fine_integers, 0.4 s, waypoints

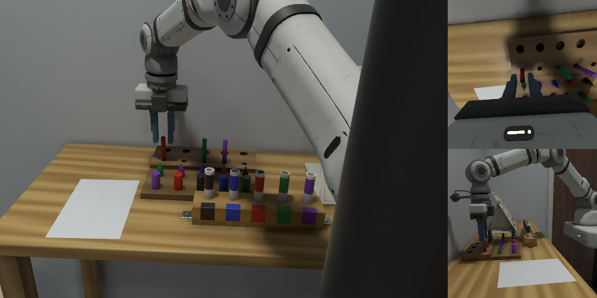R 681 306 83, -1 0 -100, -6 -100 1, 23. Base. Camera -177 219 463, 90 -6 -43, -4 -100 4
68125,30645,8275,31352,-940,-144,2326,0,0,0

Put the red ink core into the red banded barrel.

68139,30649,8339,31350,-940,-150,26,0,1,0
